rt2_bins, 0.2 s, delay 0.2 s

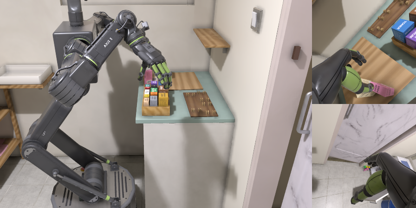R 318 -443 344, 0 -1 -100, 79 -62 0, 96, tips 15 -12 123, 21 106 124, 4 106 125, -13 107 122, -28 104 102. L 434 324 132, 0 0 -100, -94 35 0, 61, tips 15 -9 125, 23 -84 125, 6 -85 125, -10 -40 66, -22 -39 60. Base. Camera 187 -1338 708, 13 88 -45, 99 -15 0

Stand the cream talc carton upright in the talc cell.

0 128 128 128 128 128 128 0 128 128 128 128 128 128 128 128 128 128 128 128 128 128 128 129 140 126 128 127 145 94 128 128 128 128 128 128 128 128 128 128 128 128 128 128 128 128 128 128
